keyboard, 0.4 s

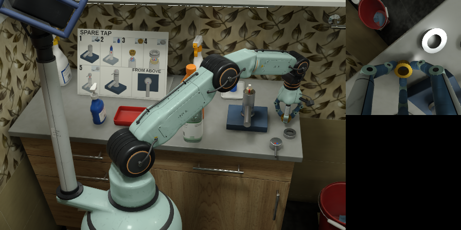R 397 1042 1214, 0 100 0, -98 0 -21, 33, tips 0 -25 147, 21 13 146, -22 12 146. Camera 1069, -4 64 77, 100 6 0

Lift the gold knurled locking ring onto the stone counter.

> f5 z7 thumb 0 -24 9 index 27 16 14 middle -26 16 13
